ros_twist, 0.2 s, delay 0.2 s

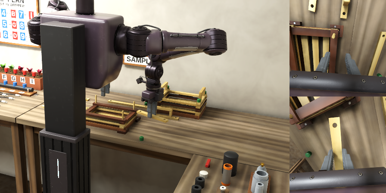R 280 -220 883, 0 1 -100, 96 -29 0, 21. L 366 65 919, 1 1 -100, 100 1 1, 38. Base. Camera -1244 -744 1535, 89 33 -33, 36 -93 4

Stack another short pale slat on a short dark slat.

right_twist: {linear: {x: 0.056, y: 0.134, z: 0.049}, angular: {x: 0.01, y: 0.01, z: -1.37}}
right_gripper: {position: 0.001}
left_twist: {linear: {x: 0.142, y: 0.266, z: 0.000}, angular: {x: 0.00, y: 0.00, z: 0.00}}
left_gripper: {position: 0.041}
cmd_vel: {linear: {x: 0.000, y: 0.000}, angular: {z: 0.00}}
